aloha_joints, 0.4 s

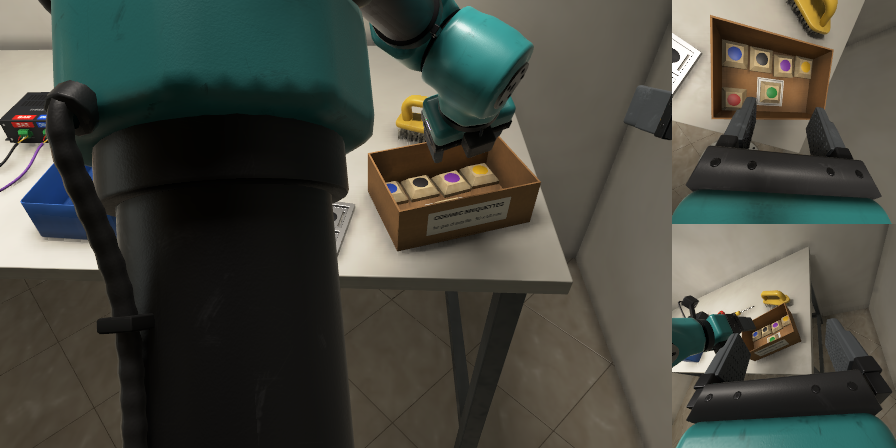R joints -10 8 144 27 -49 163, 494 -279 273, 95 -7 -31, -16 -95 -27, 94. L joints -25 48 88 136 -23 57, 664 -126 172, 52 -24 -82, -7 -97 24, 63. Camera 142 165 560, 72 -16 -68, -25 -97 -5
[-0.439, 0.839, 1.531, 2.368, -0.394, 1.003, 0.67, -0.180, 0.142, 2.510, 0.472, -0.850, 2.845, 1.00]

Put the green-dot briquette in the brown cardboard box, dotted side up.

done
